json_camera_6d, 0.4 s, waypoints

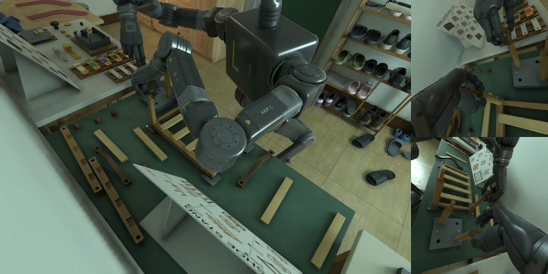R -255 -299 816, -7 66 75, 28 73 -62, 34, tips 14 22 125, 24 71 125, 7 72 125, -10 40 66, -21 39 60. L -198 -149 729, -9 64 76, 97 24 -9, 15, tips 15 -30 124, 24 -60 126, 6 -60 125, -10 -42 59, -22 -40 54. Base. Camera 635, 7 -66 -75
{"right": {"position": [-0.255, -0.299, 0.816], "rotation": [0.957, -0.172, 0.235, 0.284, 0.734, -0.617], "gripper": 0.034, "thumb": [0.014, 0.022, 0.125], "index": [0.024, 0.071, 0.125], "middle": [0.007, 0.072, 0.125], "ring": [-0.010, 0.040, 0.066], "little": [-0.021, 0.039, 0.060]}, "left": {"position": [-0.198, -0.149, 0.729], "rotation": [0.234, -0.729, 0.644, 0.968, 0.235, -0.085], "gripper": 0.015, "thumb": [0.015, -0.030, 0.124], "index": [0.024, -0.060, 0.126], "middle": [0.006, -0.060, 0.125], "ring": [-0.010, -0.042, 0.059], "little": [-0.022, -0.040, 0.054]}, "base": [0.000, 0.000, 0.000]}

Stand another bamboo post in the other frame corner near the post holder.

{"right": {"position": [-0.257, -0.279, 0.839], "rotation": [0.957, -0.173, 0.235, 0.284, 0.735, -0.616], "gripper": 0.034, "thumb": [0.015, 0.022, 0.125], "index": [0.024, 0.071, 0.125], "middle": [0.007, 0.072, 0.125], "ring": [-0.010, 0.041, 0.065], "little": [-0.021, 0.039, 0.060]}, "left": {"position": [-0.198, -0.148, 0.730], "rotation": [0.234, -0.729, 0.644, 0.968, 0.235, -0.086], "gripper": 0.020, "thumb": [0.015, -0.027, 0.125], "index": [0.024, -0.062, 0.126], "middle": [0.006, -0.063, 0.125], "ring": [-0.011, -0.042, 0.059], "little": [-0.022, -0.040, 0.054]}, "base": [0.000, 0.000, 0.000]}
